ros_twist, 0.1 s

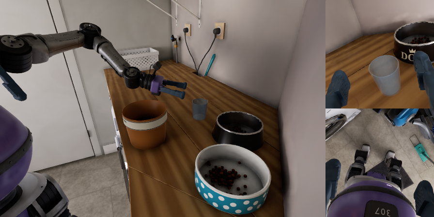R 371 63 276, 0 0 -100, 0 -100 0, 100. L 499 601 125, 91 33 -24, 35 -94 1, 88. Camera 791 -15 398, -48 75 -46, 86 51 -6

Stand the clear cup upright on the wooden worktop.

finished: true
